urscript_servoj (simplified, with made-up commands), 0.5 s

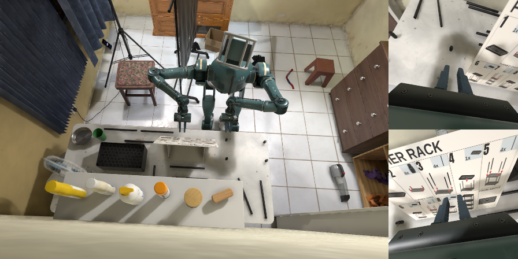R joints 119 81 -109 130 69 -69 54, 456 -318 213, 64 0 -77, 0 -100 1, 20. L joints 108 14 -100 120 64 -89 109, 428 -3 188, 65 1 -76, 1 -100 -1, 20. Torso joints 283. Base. Camera 1023 -234 1582, -39 0 -92, -5 100 2
right: servoj([2.0781, 1.4081, -1.9009, 2.2764, 1.1974, -1.2108, 0.9366])
right: rq_move(209)
left: servoj([1.8865, 0.2447, -1.7397, 2.1005, 1.1160, -1.5546, 1.8961])
left: rq_move(209)
set_torso([0.283])
set_base([0.000, 0.000, 0.0000])

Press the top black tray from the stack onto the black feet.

right: servoj([2.0783, 1.4064, -1.9009, 2.2766, 1.1968, -1.2117, 0.9381])
left: servoj([1.8865, 0.2460, -1.7399, 2.1011, 1.1156, -1.5539, 1.8958])
set_base([0.020, -0.080, -0.0018])
